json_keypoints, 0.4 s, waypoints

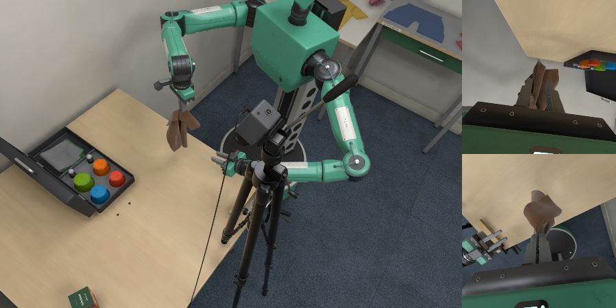R 627 18 352, 0 6 -100, -1 -100 -6, 2. L 570 193 179, 25 -89 -39, 96 27 1, 25. Base. Camera 1139 850 1418, -41 -42 -81, -80 59 11
{"right": {"points": [627.3, 10.0, 472.0, 627.4, 28.6, 352.9, 627.2, 6.5, 351.5]}, "left": {"points": [539.3, 299.3, 225.7, 591.3, 199.0, 179.5, 548.2, 186.8, 179.2]}, "base": [0.0, 0.0, 0.000]}

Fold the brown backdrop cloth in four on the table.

{"right": {"points": [627.4, 10.1, 471.9, 627.5, 28.4, 352.8, 627.3, 6.9, 351.5]}, "left": {"points": [537.5, 296.1, 208.9, 592.4, 192.2, 175.6, 549.5, 179.1, 175.9]}, "base": [-0.1, 0.0, 0.000]}
